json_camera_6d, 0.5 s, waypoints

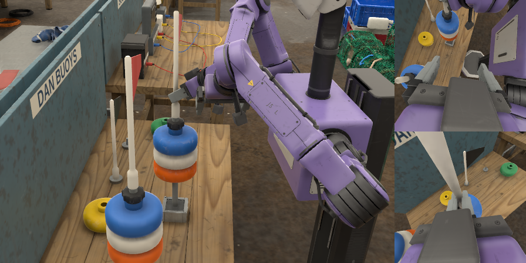R -64 -105 1383, -70 28 66, 54 -39 74, 13. L 57 -56 1098, -8 38 92, 100 -2 9, 94. Base. Camera 1027, 3 -87 -48
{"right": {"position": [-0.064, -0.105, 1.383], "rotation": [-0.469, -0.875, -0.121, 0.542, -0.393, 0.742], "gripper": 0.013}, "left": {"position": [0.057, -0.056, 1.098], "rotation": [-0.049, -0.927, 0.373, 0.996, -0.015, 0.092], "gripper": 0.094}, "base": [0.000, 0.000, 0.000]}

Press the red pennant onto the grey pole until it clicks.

{"right": {"position": [-0.056, -0.104, 1.376], "rotation": [-0.495, -0.863, -0.106, 0.530, -0.396, 0.750], "gripper": 0.094}, "left": {"position": [0.058, -0.056, 1.098], "rotation": [-0.048, -0.927, 0.373, 0.996, -0.014, 0.093], "gripper": 0.094}, "base": [0.000, 0.000, 0.000]}
